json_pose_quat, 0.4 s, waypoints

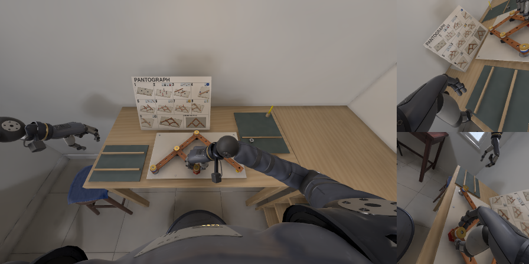R 357 -40 71, 0 -1 -100, 38 92 -1, 30, tips 15 25 124, 24 70 125, 7 69 125, -9 40 65, -21 38 59. L 502 412 152, 0 0 -100, -74 68 0, 41, tips 15 -19 124, 24 -75 125, 6 -75 125, -10 -40 65, -21 -39 59. Base. Head -9 53. Camera 124 -11 640, 60 -9 -80, -15 -99 0
{"right": {"position": [0.357, -0.040, 0.071], "rotation": [0.001, 0.194, 0.981, -0.007], "gripper": 0.030, "thumb": [0.015, 0.025, 0.124], "index": [0.024, 0.070, 0.125], "middle": [0.007, 0.069, 0.125], "ring": [-0.009, 0.040, 0.065], "little": [-0.021, 0.038, 0.059]}, "left": {"position": [0.502, 0.412, 0.152], "rotation": [0.001, 0.403, -0.915, 0.002], "gripper": 0.041, "thumb": [0.015, -0.019, 0.124], "index": [0.024, -0.075, 0.125], "middle": [0.006, -0.075, 0.125], "ring": [-0.010, -0.040, 0.065], "little": [-0.021, -0.039, 0.059]}, "base": [0.000, 0.000, 0.000], "head": [-0.149, 0.921]}

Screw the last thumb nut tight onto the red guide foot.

{"right": {"position": [0.359, -0.040, 0.072], "rotation": [-0.002, -0.235, 0.972, -0.001], "middle": [0.007, 0.069, 0.126], "ring": [-0.009, 0.040, 0.066], "little": [-0.021, 0.039, 0.060]}, "left": {"position": [0.501, 0.413, 0.152]}}
